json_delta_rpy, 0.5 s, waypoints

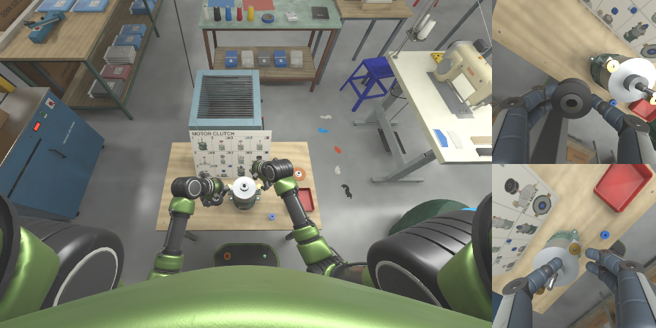R 431 -62 990, 0 0 -100, -71 -70 0, 34, tips 0 -26 145, 12 25 146, -12 25 147. L 350 126 1005, 1 -1 -100, 51 -86 1, 41, tips 0 29 144, 12 -29 146, -12 -30 146. Base. Head 0 63. Camera 95 2 1824, 45 0 -89, 0 -100 0

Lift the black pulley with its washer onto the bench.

{"right": {"position": {"x": 0.3, "y": 1.1, "z": -2.4}, "rotation": {"roll": 0.3, "pitch": -0.2, "yaw": -0.2}, "thumb": {"thumb_x": 0.0, "thumb_y": -0.3, "thumb_z": 0.1}, "index": {"index_x": 0.0, "index_y": 1.0, "index_z": 0.2}, "middle": {"middle_x": 0.0, "middle_y": -0.1, "middle_z": 0.1}}, "left": {"position": {"x": -21.1, "y": 30.9, "z": -191.5}, "rotation": {"roll": 0.4, "pitch": 0.1, "yaw": 0.0}, "grip": 0.21, "thumb": {"thumb_x": 0.0, "thumb_y": -19.2, "thumb_z": -5.2}, "index": {"index_x": 0.0, "index_y": 17.8, "index_z": -4.9}, "middle": {"middle_x": 0.0, "middle_y": 18.7, "middle_z": -4.9}}, "base": {"forward": 0.2, "left": -0.2, "turn_left": 0.0}}
